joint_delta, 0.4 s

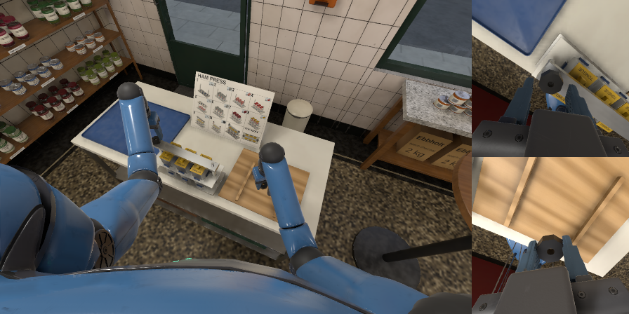R joints -26 12 100 0 -111 1, 462 -30 1008, 2 0 -100, 42 -91 1, 36. L joints 27 33 79 0 -113 -13, 562 459 1078, 0 1 -100, 23 -97 -1, 50. Torso joints 831. Base. Camera 101 14 1744, 53 10 -84, 19 -98 0

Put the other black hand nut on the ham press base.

R406506517506489425489 L499503492500504501500 B500500500
